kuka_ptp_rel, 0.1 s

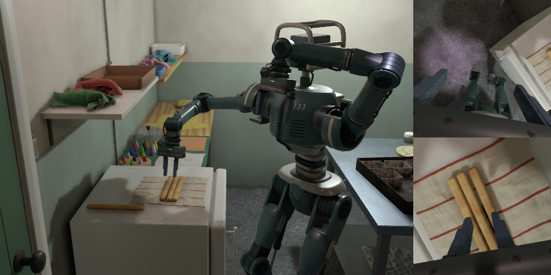R joints 56 74 -65 110 80 -71 -4, 439 -342 83, 21 15 -97, 61 -79 1, 31. L joints 154 38 -111 109 -46 92 -116, 344 142 432, 17 0 -99, 0 -100 0, 110. Torso joints 436. Base. Camera 1245 1020 773, -56 -76 -32, -81 59 0

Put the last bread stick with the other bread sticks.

R: PTP_REL {A1 0.31, A2 -1.58, A3 0.34, A4 -0.88, A5 -1.85, A6 -0.04, A7 4.59}
R: GRIP(34.5)
